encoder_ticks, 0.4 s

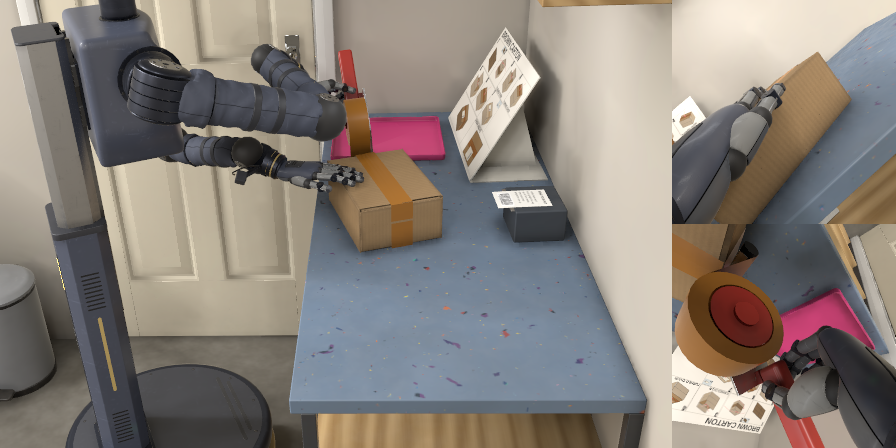R joints 71 5 -84 103 17 -99 -77, 565 52 219, 99 -16 0, 4 23 -97, 13, tips 27 36 123, 21 69 127, 5 60 125, -12 59 120, -27 56 109. L joints 15 12 -64 110 -18 -42 37, 414 -149 38, 41 -37 -83, -60 57 -56, 29, tips 56 -104 74, 26 -142 96, 4 -153 102, -18 -145 98, -40 -123 86. Torso joints 735. Base. Camera -172 -1655 889, 33 81 -49, 92 -39 -4
2854,2104,1087,3217,2244,926,1175,13,27,36,123,21,69,127,5,60,125,-12,59,120,-27,56,109,2219,2182,1319,3294,1848,1568,2471,29,56,-104,74,26,-142,96,4,-153,102,-18,-145,98,-40,-123,86,735,0,0,2048

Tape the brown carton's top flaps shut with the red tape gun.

2853,2075,1151,3215,2192,1005,1259,1,8,56,114,20,44,119,5,55,123,-12,59,120,-27,56,109,2225,2183,1316,3282,1870,1559,2470,26,56,-104,74,25,-137,102,4,-152,104,-17,-144,99,-40,-117,90,734,0,0,2048
